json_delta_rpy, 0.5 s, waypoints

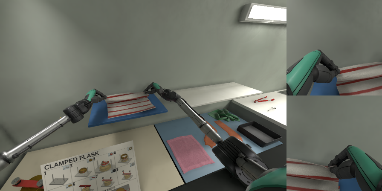R 708 -232 1213, 58 58 -57, 77 -16 61, 0, tips 15 42 124, 25 48 125, 6 48 125, -10 43 56, -22 42 51. L 689 47 1220, 57 -58 -58, -78 -14 -61, 0, tips 14 -46 123, 23 -44 124, 6 -49 127, -10 -43 56, -22 -42 51. Base. Head -17 28. Camera 87 -25 1536, 84 -25 -48, -29 -96 0

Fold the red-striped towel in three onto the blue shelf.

{"right": {"position": {"x": -67.6, "y": -1.6, "z": -25.6}, "rotation": {"roll": -3.5, "pitch": 1.8, "yaw": 3.2}, "thumb": {"thumb_x": 6.0, "thumb_y": 38.2, "thumb_z": -22.5}, "index": {"index_x": -8.1, "index_y": -19.7, "index_z": -10.9}, "middle": {"middle_x": -2.8, "middle_y": -19.9, "middle_z": -13.5}, "ring": {"ring_x": -0.1, "ring_y": 0.3, "ring_z": -0.2}, "little": {"little_x": 0.5, "little_y": -0.2, "little_z": 0.5}}, "left": {"position": {"x": -64.9, "y": 0.0, "z": -30.8}, "rotation": {"roll": 3.4, "pitch": 1.6, "yaw": -2.3}, "thumb": {"thumb_x": 6.2, "thumb_y": -34.1, "thumb_z": -21.3}, "index": {"index_x": -6.3, "index_y": 15.4, "index_z": -8.8}, "middle": {"middle_x": -2.7, "middle_y": 21.3, "middle_z": -14.5}, "ring": {"ring_x": -0.1, "ring_y": -0.2, "ring_z": -0.1}, "little": {"little_x": 0.6, "little_y": 0.8, "little_z": 0.6}}, "base": {"forward": 0.2, "left": 0.0, "turn_left": 0.0}}
